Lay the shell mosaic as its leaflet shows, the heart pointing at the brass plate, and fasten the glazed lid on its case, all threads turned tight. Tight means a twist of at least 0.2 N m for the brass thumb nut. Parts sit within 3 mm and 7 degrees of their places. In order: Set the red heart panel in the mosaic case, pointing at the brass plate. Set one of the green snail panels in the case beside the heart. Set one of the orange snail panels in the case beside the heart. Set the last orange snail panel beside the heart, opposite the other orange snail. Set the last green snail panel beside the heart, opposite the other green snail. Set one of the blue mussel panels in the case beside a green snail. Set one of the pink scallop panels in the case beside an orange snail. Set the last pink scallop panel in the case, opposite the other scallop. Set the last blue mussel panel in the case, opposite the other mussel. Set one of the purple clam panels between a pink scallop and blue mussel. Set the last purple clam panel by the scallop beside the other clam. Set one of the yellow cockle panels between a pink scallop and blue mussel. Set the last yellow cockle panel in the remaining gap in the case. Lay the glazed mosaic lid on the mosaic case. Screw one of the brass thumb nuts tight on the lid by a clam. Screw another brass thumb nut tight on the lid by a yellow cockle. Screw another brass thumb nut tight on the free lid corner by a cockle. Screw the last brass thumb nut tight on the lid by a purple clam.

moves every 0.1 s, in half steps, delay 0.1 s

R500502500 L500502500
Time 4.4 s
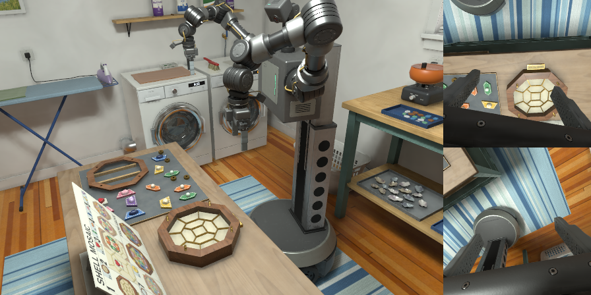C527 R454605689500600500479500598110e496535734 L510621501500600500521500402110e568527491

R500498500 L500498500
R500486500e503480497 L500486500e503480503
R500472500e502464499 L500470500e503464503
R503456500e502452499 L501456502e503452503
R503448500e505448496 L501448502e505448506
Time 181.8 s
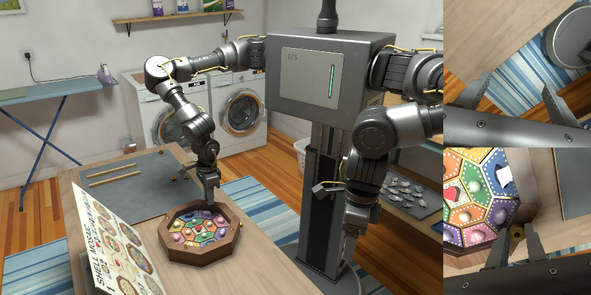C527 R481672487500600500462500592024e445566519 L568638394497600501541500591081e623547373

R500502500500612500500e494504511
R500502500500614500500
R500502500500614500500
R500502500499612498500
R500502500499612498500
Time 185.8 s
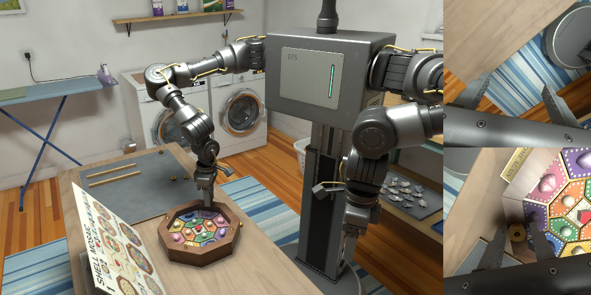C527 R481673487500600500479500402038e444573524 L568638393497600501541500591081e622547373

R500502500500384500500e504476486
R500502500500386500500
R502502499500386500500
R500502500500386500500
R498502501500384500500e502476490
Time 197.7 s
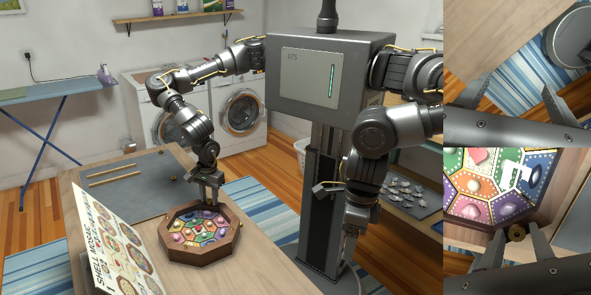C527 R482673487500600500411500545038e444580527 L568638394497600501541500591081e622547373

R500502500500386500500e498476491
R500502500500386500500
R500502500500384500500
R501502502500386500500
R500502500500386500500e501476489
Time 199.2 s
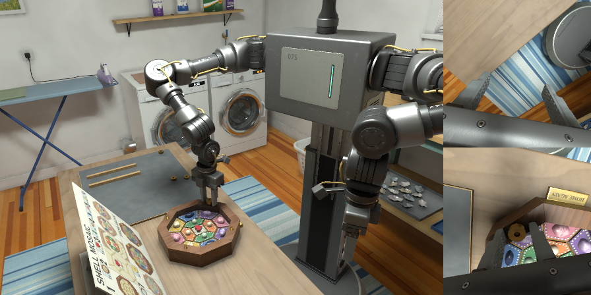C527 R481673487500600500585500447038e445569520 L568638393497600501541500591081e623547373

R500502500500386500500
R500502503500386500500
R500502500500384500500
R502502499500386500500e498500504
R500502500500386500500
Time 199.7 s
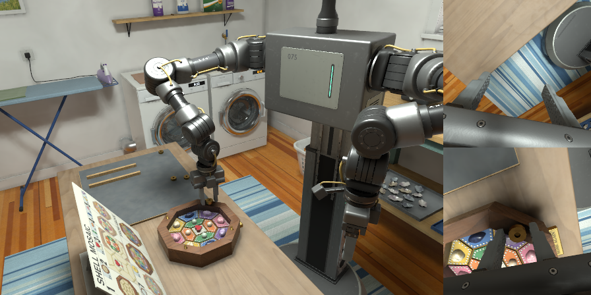C527 R481673487500600500590500545038e445567519 L568638394497600501541500591081e622547373

R498502501500386500500
R500502500500386500500e500496500
R500502500500384500463e500500503
R500502500500386500500
R500500500500394500500
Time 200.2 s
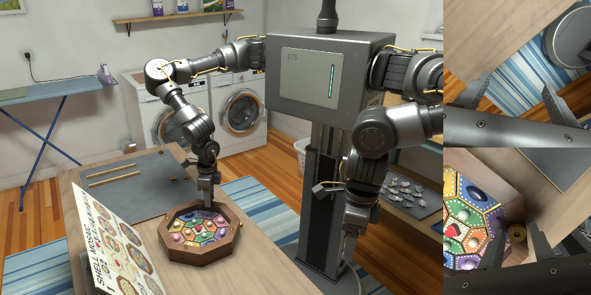C527 R482673487500600500519500598038e445568520 L568638394497600501541500591081e622547373

R500502500500430500500
hold
hold
R500502500500500500500
hold
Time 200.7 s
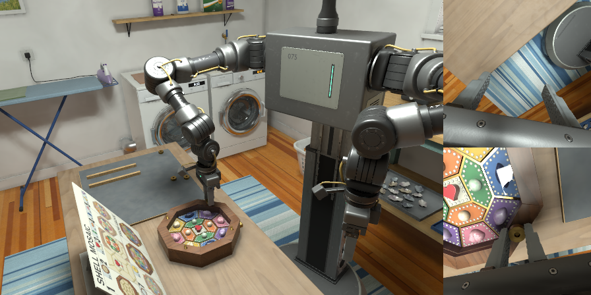C527 R481673487500600500458501591023e445567519 L568638394497600501541500591081e622547373

hold
R500502500500542500500
R500502500500584500500
R500502500500604500500
R500502500500606500500
R500502500500606500500
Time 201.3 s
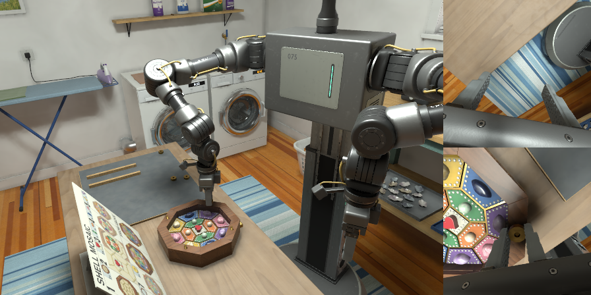C527 R481673487500600500514500599023e445569521 L568638394497600501541500591081e622547373

R500502500500604500500
R500502500500606500500e498502504
R500502500500606500500
R500502500500606500500
R500502500500606500500
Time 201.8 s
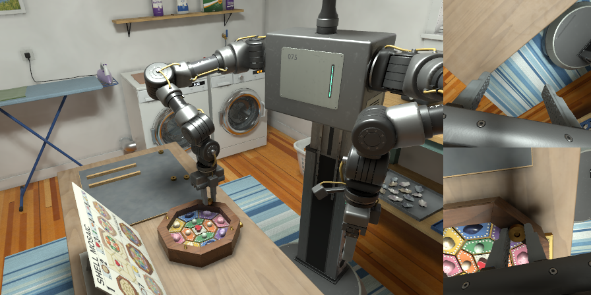C527 R482673487500600500583500555023e444572523 L568638394497600501541500591081e623547373

R500502500500606500500
R500502500500606500500
R500502500500606500500e497504508
R500502500500606500500
R500502500498606501500
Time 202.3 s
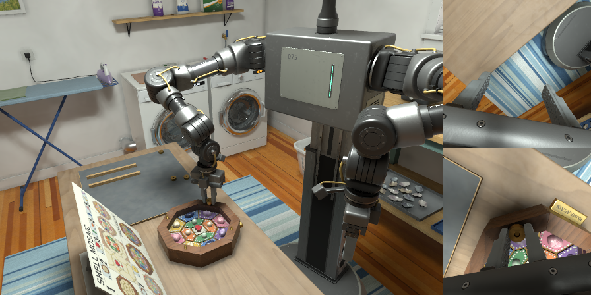C527 R482673487500600500594500465023e444576525 L568638394497600501541500591081e623547373

R500502500498602501500
R499502498500592500500
R500502500500580500500e497500505
R500502500500574500500
R500502500498570501500
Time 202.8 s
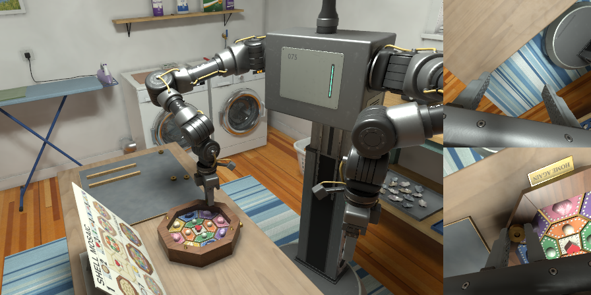C527 R482673487500600500528500404023e444579527 L568638394497600501541500591081e622547373

R500502500498570501500
R498502501500570500500
R498502501499570498500e497486500
R498502501499570498500e498472491
R498502501500572500500
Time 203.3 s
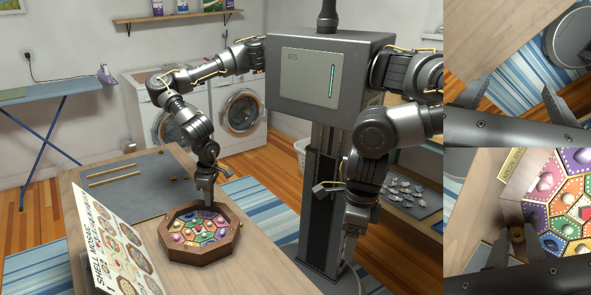C527 R482673487500600500473500404023e444581527 L568638394497600501541500591081e623547373

R498502501500572500500
R498502501500572500500
R498502501500568500500
R500502500500492500500
hold
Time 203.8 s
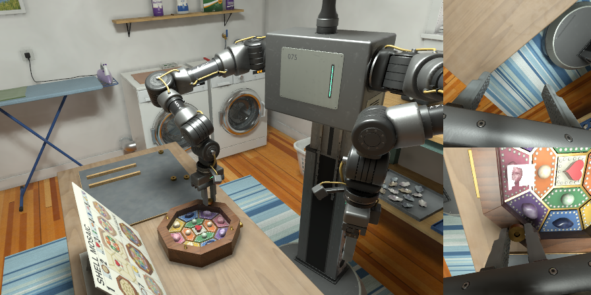C527 R482673487500600500423500437023e444580528 L568638394497600501541500591081e623547373

hold
hold
hold
R500502500500528500500
R500502500500556500500
R500502500500548500500
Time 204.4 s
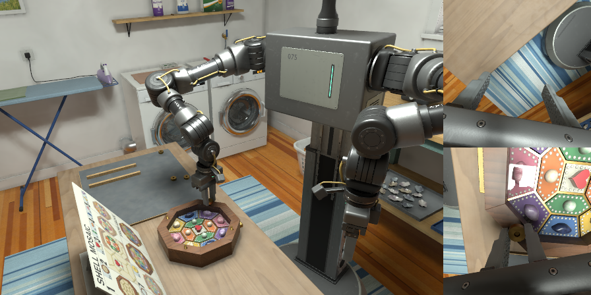C527 R482673487500600500428500430023e444580528 L568638394497600501541500591081e622547373

hold
R500502500500508500500
hold
hold
R500502500500504500511
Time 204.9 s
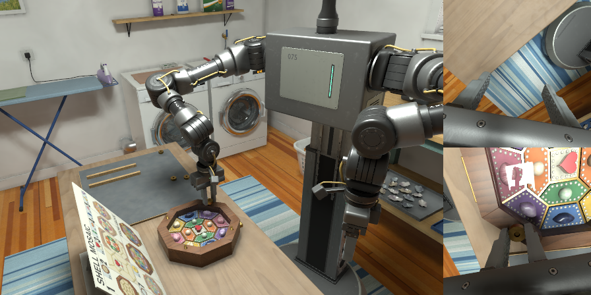C527 R482673487500600500416500446023e444581528 L568638394497600501541500591081e623547373

hold
hold
hold
hold
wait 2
R500480500e495462491
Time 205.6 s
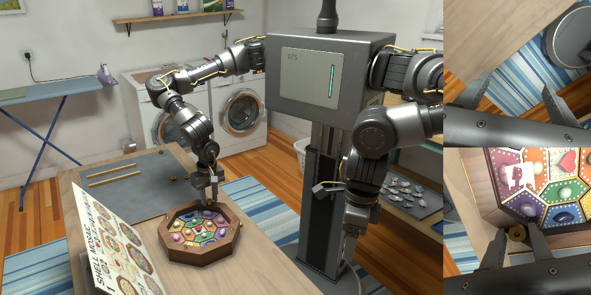C527 R482673487500600500415500448034e444581528 L568638394497600501541500591081e622547373

R498458504500498500506e489434491
R490434519500492500500e482422510
R480430541500484500500e476418537
R458454574500478500500e471428573
R443490602500476500500e470460611
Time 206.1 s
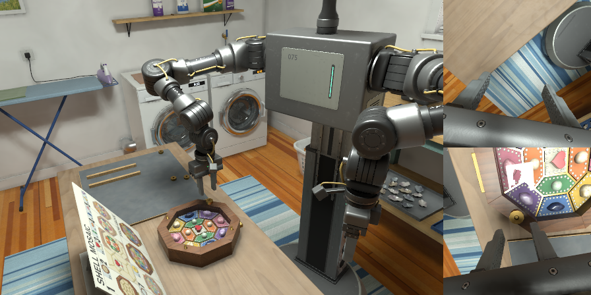C527 R480661491500600500418500443040e441568530 L569638393497600501541500591081e623547373

R437512619502474499500
R435516618502474499500
R435518618500474500500
R437514616500474500500
R437514619500474500500
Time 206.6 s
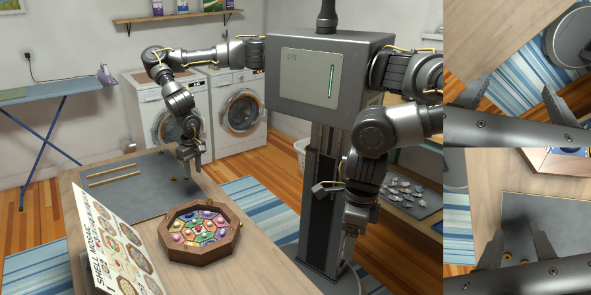C527 R466661516500600500431500428040e436564565 L568638394497600501541500591081e623547373

R437514619500474500500
R435516618501474502500
R436516615501472502500
R436516615500472500500
R437514616500474500500
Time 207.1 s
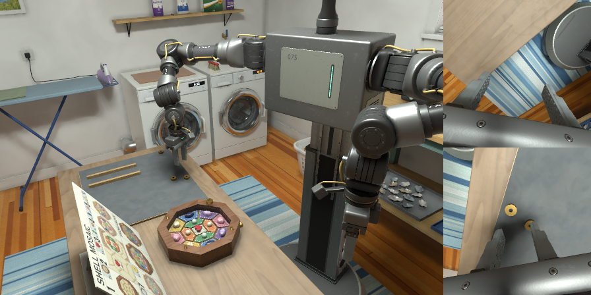C527 R448665550500600500452500412040e446565601 L568638394497600501541500591081e623547373

R437514616501474502500
R437514616501474502500
R435518618500474500500
R437520613498474501500
R440524608500474503500
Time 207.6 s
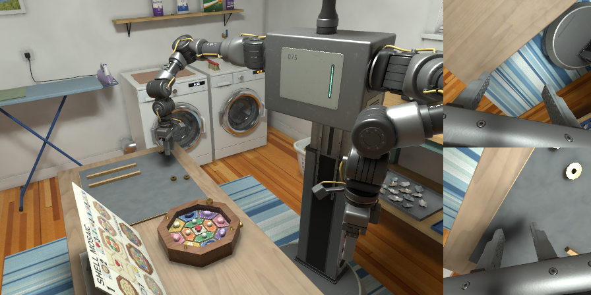C527 R432668580501600500473500404040e459564621 L568638394497600501541500591081e623547373

R443528602501474502500
R450526589501478502500
R460522572501484502500
R471516552501490502500
R481510533500494500500
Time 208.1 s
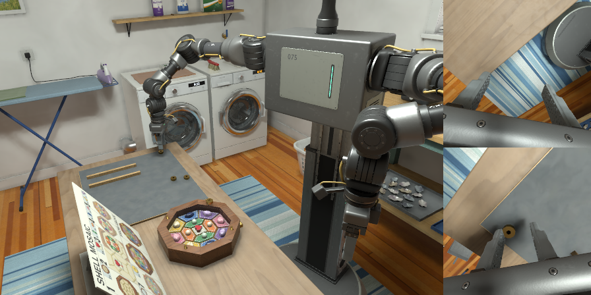C527 R420674603500600500492500400040e461564624 L568638394497600501541500591081e623547373

R492506515
R498504504
R500502500501500502500
hold
hold
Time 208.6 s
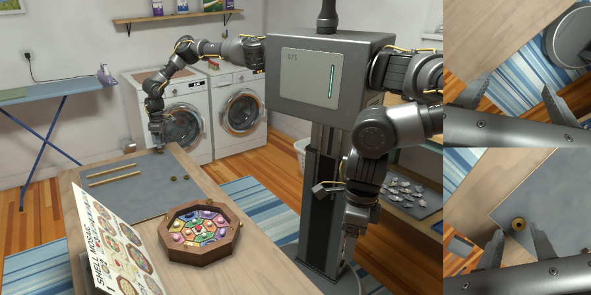C527 R416675609500600500496500400040e460565623 L568638394497600501541500591081e623547373

R497516497
R496530495
R497540497
R499540498
R500534500
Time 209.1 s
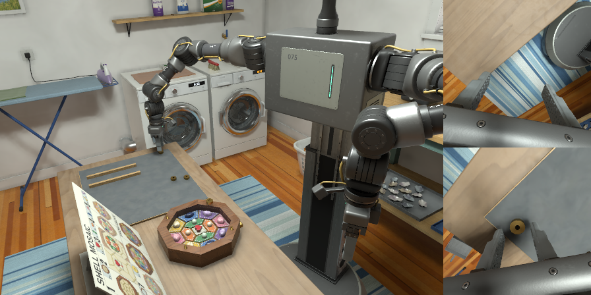C527 R416679609500600500496500400040e458566620 L568638394497600501541500591081e623547373

R500524500
R501514502
hold
hold
R500502500500500500460
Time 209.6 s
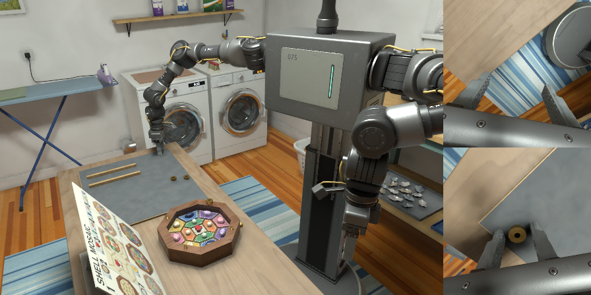C527 R416685609500600500496500400040e456569617 L568638394497600501541500591081e623547373

hold
hold
hold
hold
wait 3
R500482500
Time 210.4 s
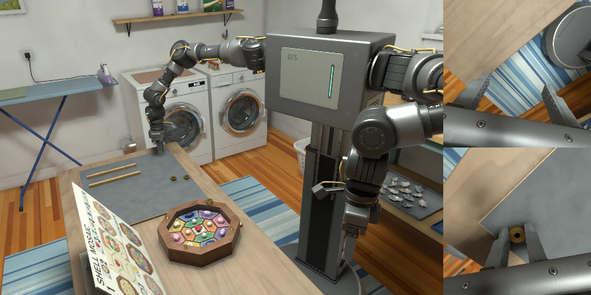C527 R416685609500600500496500400024e456569617 L568638394497600501541500591081e623547373

R500460497500496500500
R502430493500480500500
R506414479500462500500
R515430442500446500500
R522458401500436497500
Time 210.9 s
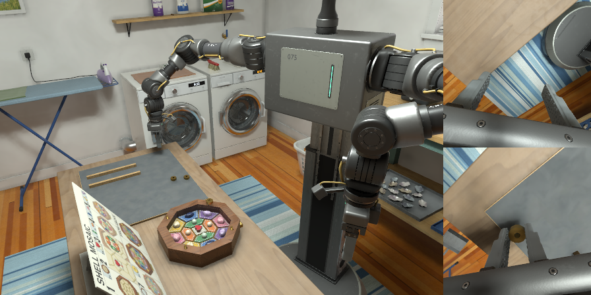C527 R416674608499600500505500400024e461564624 L568638394497600501541500591081e622547373

R525480377500430497500
R526488371500430500500
R530492373500430500500
R531492375499432498500
R530492376499432498500
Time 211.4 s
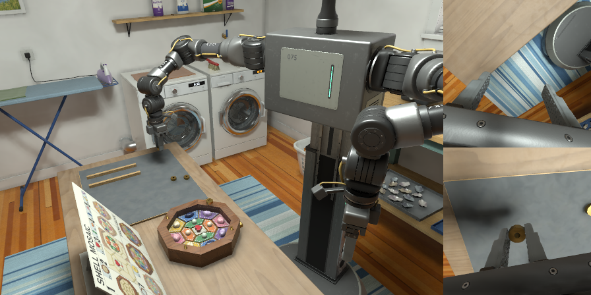C527 R422665578499600500564501423024e456564617 L568638393497600501541500591081e623547373

R530492373500430500500
R528492374500432500500e453502413
R530492373499432498500e455494406
R528492374499432498500e459494398
R531492375500432500500e465502393
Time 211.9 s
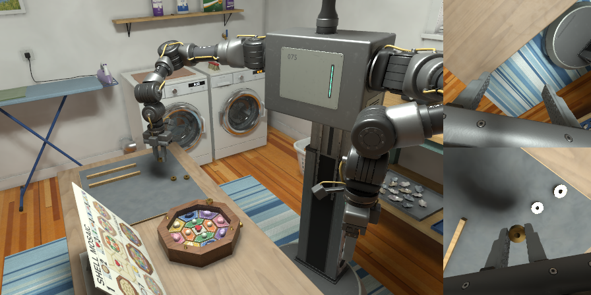C527 R430662545500600500597500474024e444566597 L568638394497600501541500591081e622547373

R530492376500432500500e471500387
R531492375500432500500
R528492374500432500500
R530492373500432500500
R530494373500430500500
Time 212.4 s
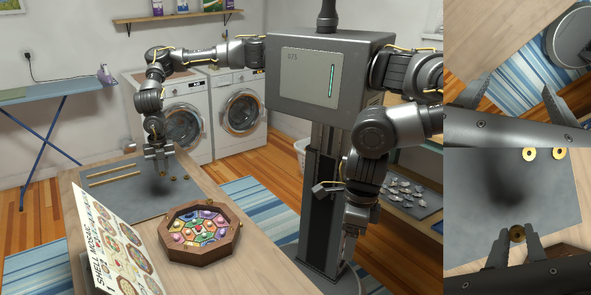C527 R437660513500600500594500535024e437566567 L568638394497600501541500591081e622546373

R530500376498432501500
R528508380497434500500
R526514390500440500500
R522516407500448500500
R518512423498458501500
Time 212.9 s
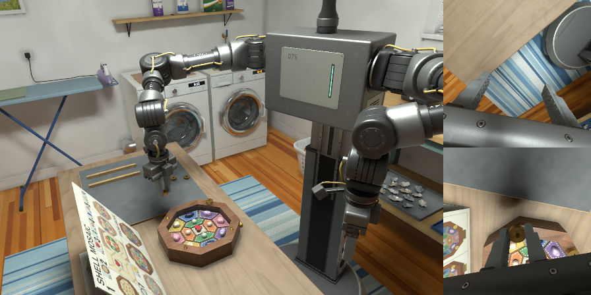C527 R444660482500600500558500582024e439567536 L568638394497600501541500591081e622546373

R512508447498474501500
R508506467500486500500
R502504485500494500500
hold
R500502500
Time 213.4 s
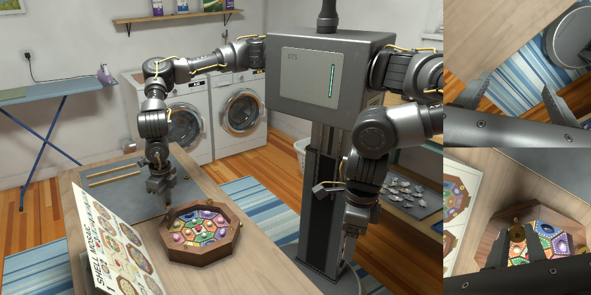C527 R447662468500600500538500593024e444567523 L568638394497600501541500591081e622546373

hold
hold
R498508501500494500500
R497516500500488500500
R497524500500482500500
R497528500500480500500
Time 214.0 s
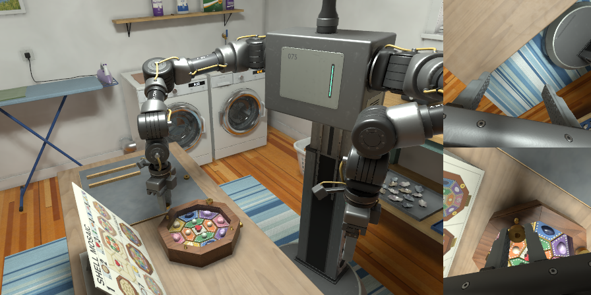C527 R447663468500600500534500594024e444568522 L568638394497600501541500591081e622547373

R499530498500482500500
R500530500500488500500
R501524502
R500518500
R499516498
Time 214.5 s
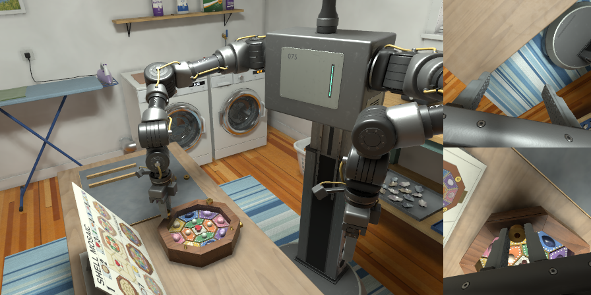C527 R446670468500600501522499598024e445572521 L568638394497600501541500591081e622547373

R500516500
hold
hold
R500506500500544500500
R500506500500590500500
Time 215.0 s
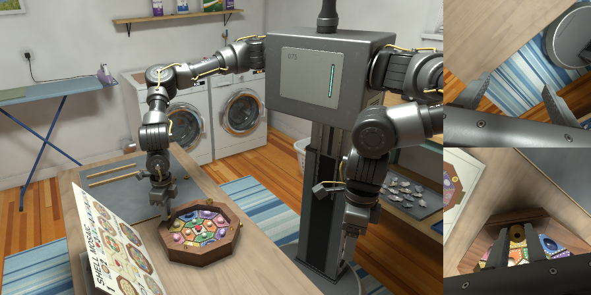C527 R446672468500600500522500598024e446573520 L568638394497600501541500591081e622546373

R500506500498612501500
R500506500498612501500e498514510
R499506498498614501500
R499506498500614500500
R499506498498614501500
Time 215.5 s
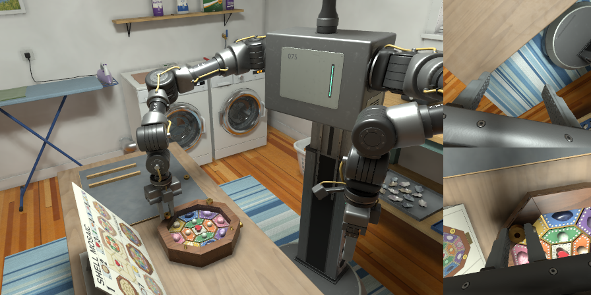C527 R446672468500600500590500544023e446578522 L568638394497600501541500591081e622547373

R499506498498614501500
R499506498498616501500e498504504
R499506498500616500500
R499506498500614500500e499494498
R497506500500612500500
